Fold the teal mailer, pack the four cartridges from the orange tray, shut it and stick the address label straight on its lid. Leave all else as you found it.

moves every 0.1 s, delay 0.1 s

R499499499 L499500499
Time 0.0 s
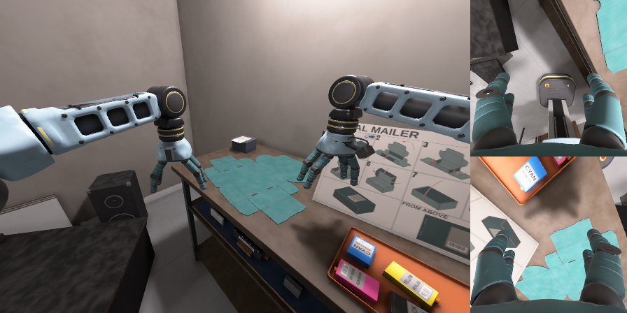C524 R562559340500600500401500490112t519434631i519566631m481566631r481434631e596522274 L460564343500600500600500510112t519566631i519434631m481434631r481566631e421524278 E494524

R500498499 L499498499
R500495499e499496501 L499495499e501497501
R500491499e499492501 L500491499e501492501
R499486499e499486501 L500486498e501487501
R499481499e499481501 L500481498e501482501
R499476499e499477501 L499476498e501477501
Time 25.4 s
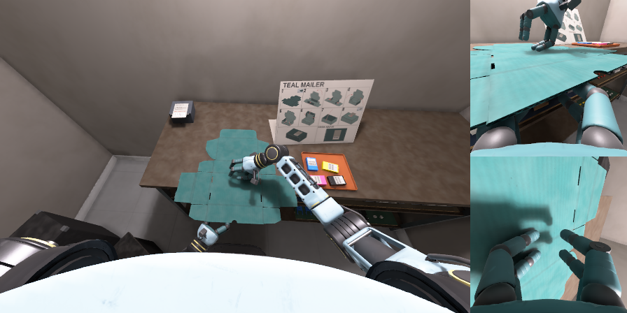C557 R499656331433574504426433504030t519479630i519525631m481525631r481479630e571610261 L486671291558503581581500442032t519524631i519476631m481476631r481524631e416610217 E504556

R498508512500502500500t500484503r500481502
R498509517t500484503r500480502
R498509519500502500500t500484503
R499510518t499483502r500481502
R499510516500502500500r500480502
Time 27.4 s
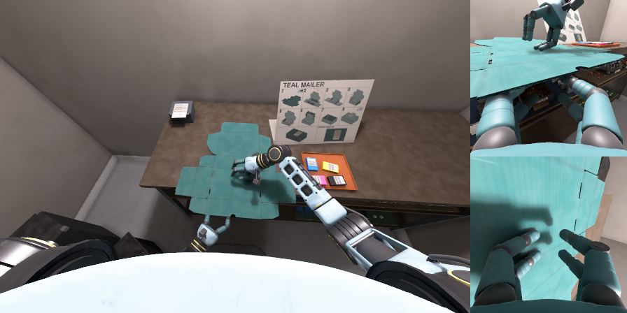C557 R502657331433574505426433505028t518480630i519524631m481524631r481481630e573610260 L486671291558503581581500442032t519524631i519476631m481476631r481524631e416610217 E504556

R499506499t500491503r500491502
Rt500490503r500489502
Rt500488503r500488502
Rt501487503r500487502
Rt501486503r500486503 L498496495499501500500
Rt501485503r500485503 L496491488498502501500
Rt500484503r500484503 L494479486496502503500
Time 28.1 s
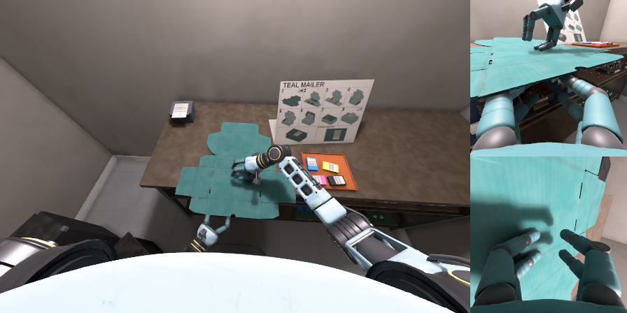C557 R502657331433575505426433505029t519480630i519525631m481525631r481480630e573610260 L486671291559504581581500441032t519524631i519476631m481476631r481524631e416610217 E504556

Rt500484503r500484503 L495465489493501505500
Rt500483503r500483502 L496456501489499508500
Rt500482503r500482502 L497453513486498511500
Rt500480504 L497458525484496512500
Rt500477504r500483502 L498464533483495513500
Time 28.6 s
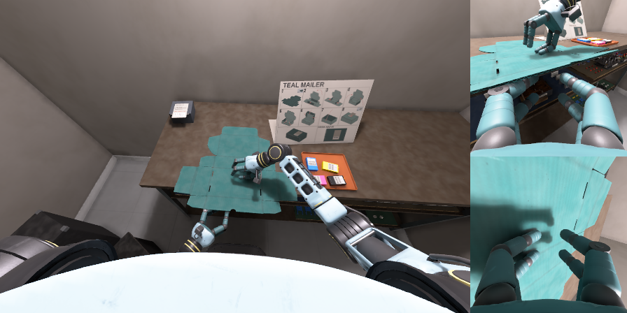C557 R502655331433574505426433505027t519482629i519525631m481525631r481476631e573610261 L484658289557520579581500441030t519524631i519478631m481476631r481524631e408601207 E504556

Rt500475504 L499471540482493513500i500496501
Rt500474504 L499477543481492513500e584506471
Rt500473504r500484502 L498484546480491513500i500492502
L498493548479491512500i500490503
Rt500478502 L497498540482493510500i500490502e570517519
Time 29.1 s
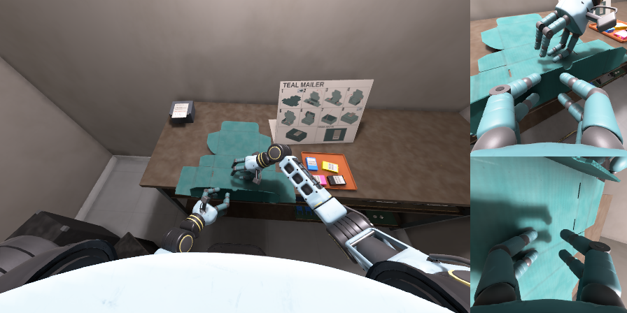C556 R502655331433574505426433505033t519476631i519525631m481525631r481475631e573610261 L484649304545548575586500449029t519524631i519479630m481478630r481524631e429600194 E504556

Li500496501e542512518
L500501515i500501500m500492503
Rt500478501 Lm500490503
Li500503499m500488503
L501502505m500486504
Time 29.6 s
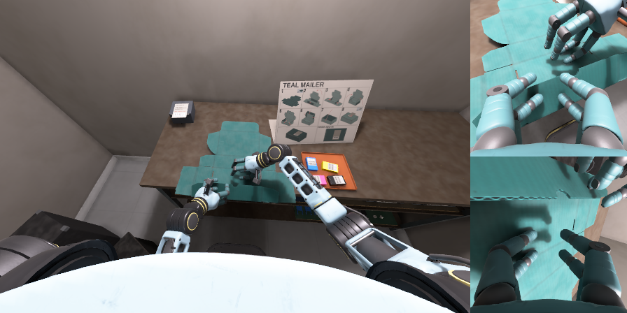C556 R502655331433574505426433505033t519475631i519525631m481525631r481474631e573610261 L483649311538561570588500453034t519524631i519474632m481484629r481524631e447604199 E504556

Lm500484504
L500501497504501498500m500483504
Rr500486502 L498500488509503495500m500482504
L497496487506511488500m500482503
L496491493497519481500m500485502
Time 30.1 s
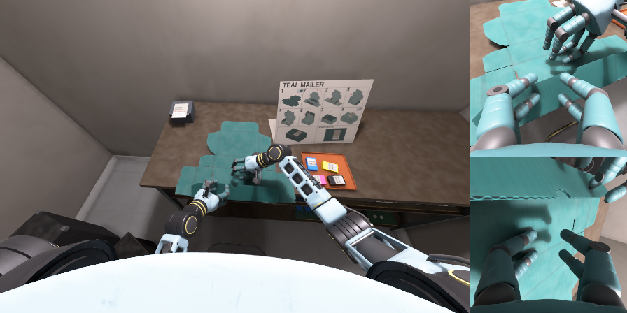C556 R501655331433574505426433505034t519475631i519525631m481525631r481474631e572610261 L483648309540556572587500451032t519524631i519476631m481475632r481524631e445603197 E504556

R500511500 L494486507487526476500
R500511503 L491483523480528473500m500493501
R500512506t501478501 L486483540477524473500m500497500
R501511508 L480482557475518473500m500499500
R501507508t500478501r500487503 L475484568475508476500m500499500
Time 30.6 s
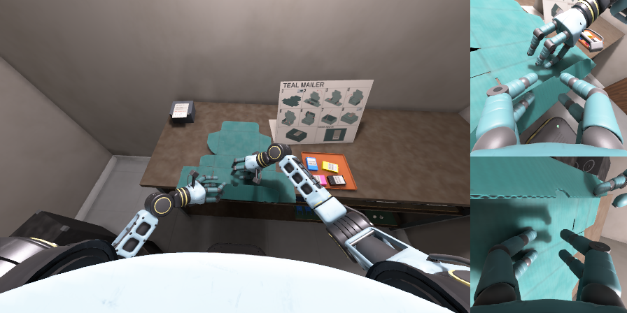C556 R502655332434575505426433505034t519475631i519525631m481525631r481474631e573610262 L482642312575548544563464431032t519524631i519476631m481470632r481524631e410607217 E504556

R501500507 L472488574477498480500m500497501
R501492506 L471495573478489485500m500504499
R502484504t499480501r500488502 L471502570480482490500m500507499
R502481494t499485501 L472508567481477494500
R503481482501501501500t499492500r500501499 L472512565481473498500
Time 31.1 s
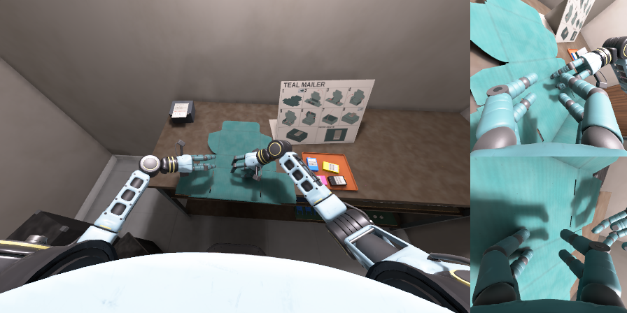C557 R502652333434575505425434506048t519460633i519525631m481525631r481464634e573609262 L471639338584541536554432451032t519524631i519476631m481473632r481524631e407610242 E504556

R501488473t499506500r500509498 L474516563481472499500
R500499472t500516499r500511498 L476519563480472500500
R500510479t500517499r500509498 L480522565479474498500
R499518488t500512499 L483524568479477497500
R500520495t500506499 L489523562481484494500
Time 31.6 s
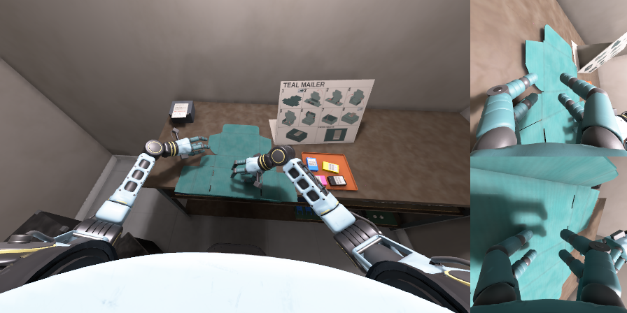C557 R502650325433574506426433506038t518471632i519525631m481525631r481473632e577611255 L461646364571550550562422492032t519524631i519476631m481475631r481524631e412610258 E504556

R500517498 L495521552484492491500
R501514499 L499518542487498489500
R501511498 L503512529491500490500
R501511498 L504506516
R500510498
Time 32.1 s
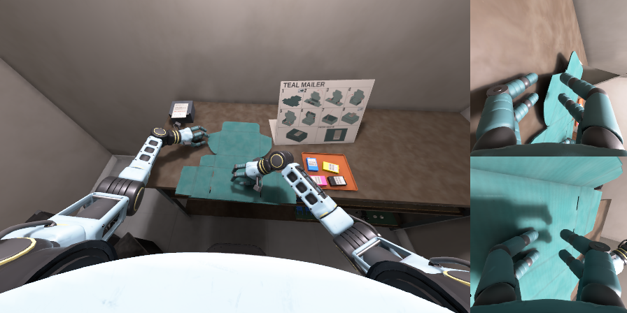C557 R502656324433574506426433506031t518478630i519525631m481525631r481478630e576612254 L459653382573550546551415512032t519524631i519476631m481475631r481524631e424600283 E504556

R499509498t500495501r500495501
Rt500493502r500493502
Rt500491503r500491503
Rt500489503r500490503 L500501499500500500500
Rt501488503r500488503
Rt501486503r500487503
Rt501485503r500486503
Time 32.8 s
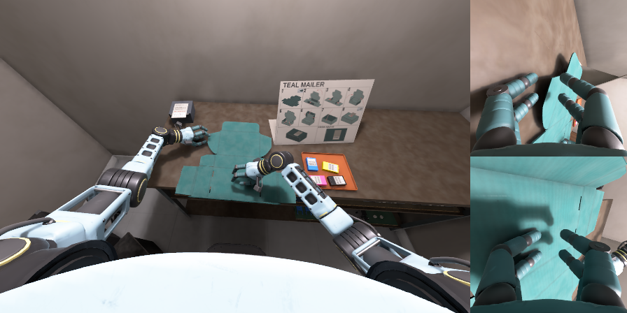C557 R502657324434574506426433506027t518481629i519525631m481525631r481481629e576612254 L459654383574550546550414513032t519524631i519476631m481475631r481524631e426596288 E504556

R498509499t501484504r500485504
R498512498t501483504r500484504 L502500499500501500500
R498513498t500482503r500483503 L510499497501501499500
Rt500481503r500482503 L522498496503501498500
Rt500480503r500480503 L532498494506501496500
Rt500478503r500479503 L536496491508502495500t500499500m500501500
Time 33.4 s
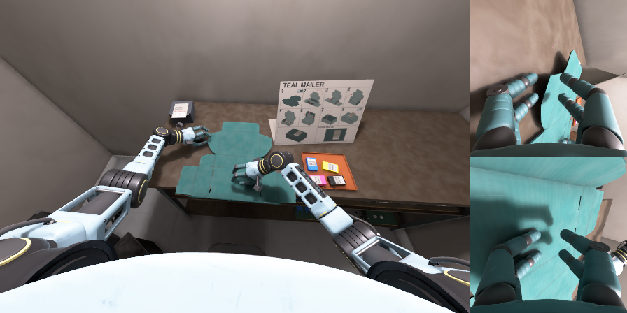C557 R502657325433574506426433506028t519481630i519525631m481525631r481481630e576612255 L462654383574549546549414512032t519524631i519476631m481475631r481524631e427597288 E504556

Rt500477503r500478503 L534496487511503494500
Rt500476503r500477503 L528494484513505493500m500502500r500499500
Rt500475503r500476503 L521493482515506492500i500501501
Rt500474503r500475503 L515490480516506493500
Rt500473503r500474503 L512489480516505494500i500501500
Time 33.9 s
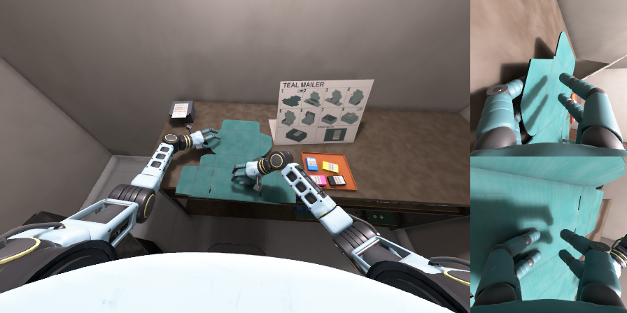C557 R502657325433574506426433506029t519480630i519525631m481525631r481480630e576612255 L474651378580536548543410497031t519523631i519476631m481477631r481523631e430605280 E504556

Rt500472503r500473503 L510488479515505494500t500499500m500501500r500499500
Rt500471503r500472503 L507488480515510495500i500502500
L504489480516517497500t500499500i500501500m500502500r500499500
Rt500470502r500471502 L501489480517524499500t500497499i500505499m500505499r500496499
Rr500471502 L499490480518527501500t500494498i500509497m500510497r500491497
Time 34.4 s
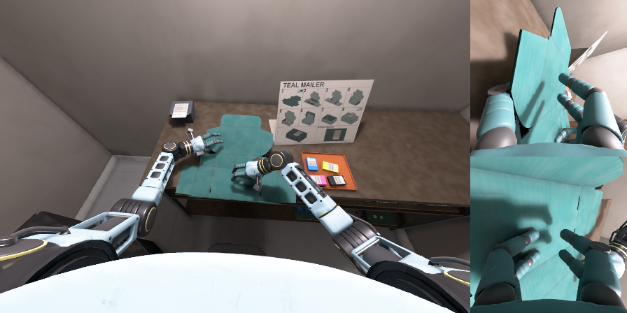C557 R502656325433574506426433506030t519478630i519525631m481525631r481478631e576612256 L478646370587521545535410474030t519522631i519476631m481477632r481522631e431609274 E504556

Rt500469502r500471502 L497492479520528501500t500499500i500503500m500502499r500499500
Rr500470502 L496493478521527502500r500502501
Rt500469501r500470501 L495496476523526502500t500503501i500498501
Rt500468501r500469501 L495498475524524503500t500502501i500498501m500499500r500503501
L495501474526522504500t500502500i500499500m500501500r500502500
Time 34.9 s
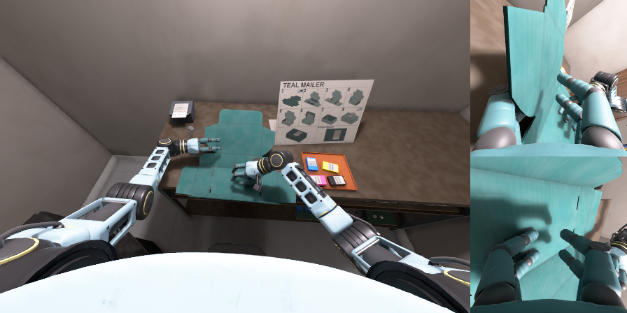C557 R502656325433574506426433506031t519477631i519525631m481525631r481477631e576612255 L478643360598514517521423440026t519520631i519479631m481477631r481520631e429602283 E504556

Rr500469501 L495503474527521505500i500499500r500502500
Rt500468501 L495506474528519506500t500503500i500499499m500501499r500503500
Rt500467500r500468500 L495508474529517506500t500502500i500501499m500502499r500502500
L495512474530515506500t500504500i500499499m500499499r500505500
L494515473531513507500t500502500i500502499m500501499r500502500
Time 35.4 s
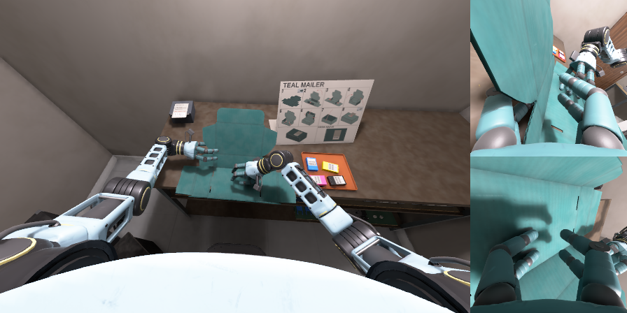C557 R502656325433574506426433506032t519477631i519525631m481525631r481477631e576612255 L476644350598519496506451413036t519524631i519472632m481474631r481523631e428601284 E504556

Rr500468500 L494519473531512508500t500508500i500496499m500493499r500508500e483517470
Rt500468500 L494521473531510509500t500504500i500501498m500497499r500503500e482516468
Rr500468500 L497519477528506508500t500507500i500498498m500491499r500507500e484516464
L501512483523498505500m500493500r500505500
Rt500468500 L505506489518492502500i500505499m500494500
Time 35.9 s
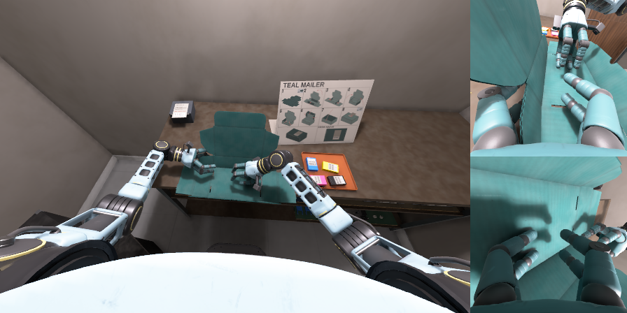C557 R502656325433574506426433506033t519476631i519525631m481525631r481475631e576612256 L473651340594532492494491401053t519530631i519461631m481468630r481529631e422607273 E504556

L506501493516487500500t500503500m500495500r500504500
Rr500468500 L507500495514486499500i500509500
L508500497513485497500i500511500
L508501499513485496500i500511500m500499500
L508502500512484496500i500511500m500501501
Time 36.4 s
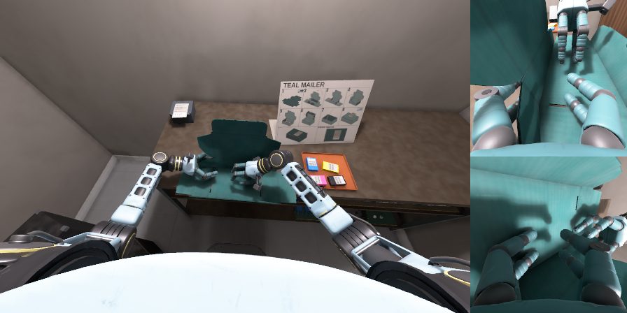C557 R502655325433574506426433506033t519475631i519525631m481525631r481475631e576612256 L475652337594533512508513401059t519535631i519460630m481461630r481535631e420613257 E504556

L506505500510487497500i500510500
Rr500468500 L505509500506491498500i500509500m500502501
R504516497498508497500e497505488 L503512501m500502501
R508513494496520493500t500467500i500501500m500502500r500467500e500508477 L502515501m500503500
R517509491493531490500t500466499i500502500r500466499e503509469 L501514501i500506500
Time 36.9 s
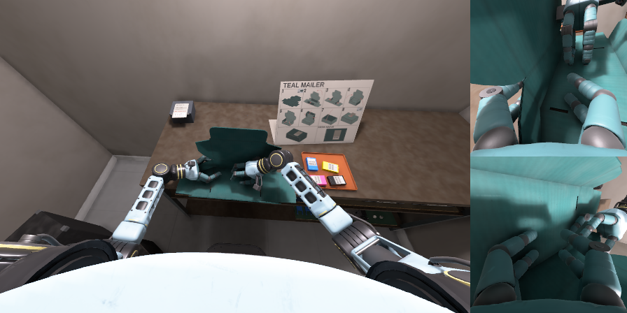C556 R502656325434574507426433507034t519475631i519525631m481525631r481475631e576612256 L477654337592527529522525406053t519535631i519466631m481463631r481535631e424616249 E504556

R527505487488537489500i500501500e506508467 Li500505500m500502500
R539501486483538490500t501467498i500502500m500502500r500466498e508506470
R547496487479538492500t501470497i500503500m500503500r500467497 Lm500501500
R554491489476537495500t501487499i500501500m500501500r500487500 Li500504500r500503501
R558484491474537499500t500517498i500489496m500488496r500518497 Lr500504501
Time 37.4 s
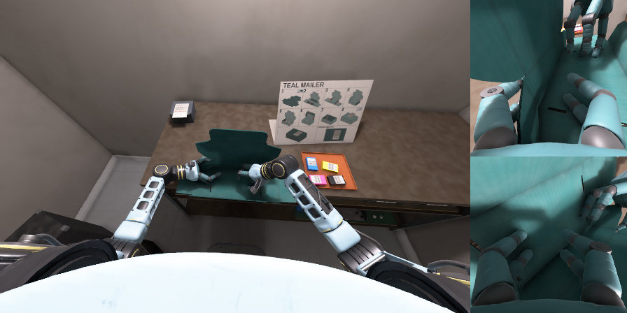C556 R511653322450584521430447548056t518455632i519527631m481527631r481462632e578614246 L477654337592525529523523405053t519535631i519467631m481465631r481533630e424616250 E504556

R561477495473535505500t500540496i500472490m500472490r500542489
R562472497473534509500t500545489i500462481m500462481r500555478 Li500503500r500505502
R562473501473531515500t500500501i500514503m500515503r500494501
R561475504474529519500t500488504i500523507m500523507r500480506
R557482509475526524500t500479505i500533509m500529507r500473507 Lr500506502
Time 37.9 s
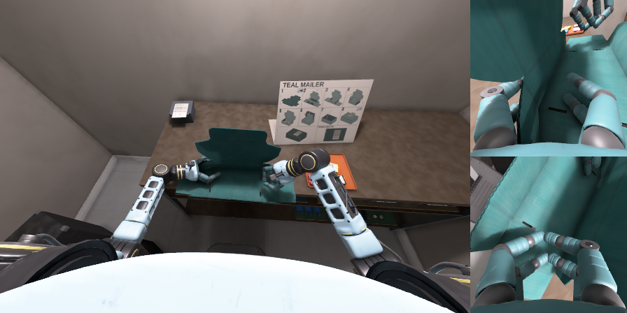C556 R534645318453587513465468588000t519487626i519501622m481506624r481492624e583613241 L476654337592526528523522405053t519535631i519466631m481465631r481533630e423616250 E504556

R552490514477524528500t500493501i500515502m500513502r500488502e500499507 Li500503500
R542505520480520533500t500492500i500512501m500511501r500489501 Li500502499m500500499r500507501
R531521526482517536500t500499500i500503500m500502500r500498500
R518535530487511535500t500495500i500506500m500506500r500494500 Lr500508501
R507543532492507532500i500504500 Lm500499500r500508502
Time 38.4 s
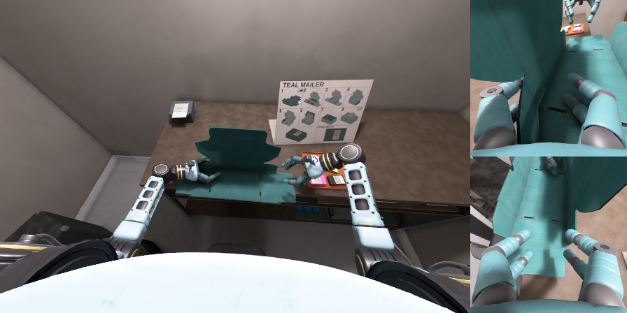C556 R553642322425566507502492600051t519466631i519533631m481533631r481466631e583613244 L476654337592526528523522405054t519535631i519466631m481466631r481533631e423616250 E504556

R499538527497503523500
R496525518 Li500502500r500509502
R497513509501501505500
Lr500509502
hold
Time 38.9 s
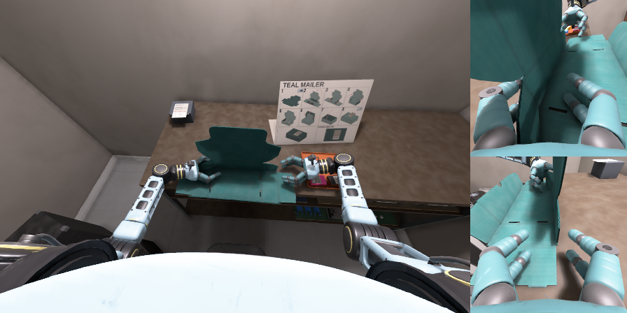C556 R554653331409540508509500600058t519463631i519537631m481537631r481463631e580610258 L476654337592526528523522405054t519535631i519465631m481465631r481534631e423616249 E504556

Lr500510502
R499501502t500501500i500499500m500499500r500501500
R490501505498500500500t500503500i500496500m500495500r500504500 L502512502r500511501
R475502508497499500500t500508499i500488499m500488499r500512499 L502511502m500500501
R468503500t500504500i500494500m500494500r500506500 L502510502r500512501
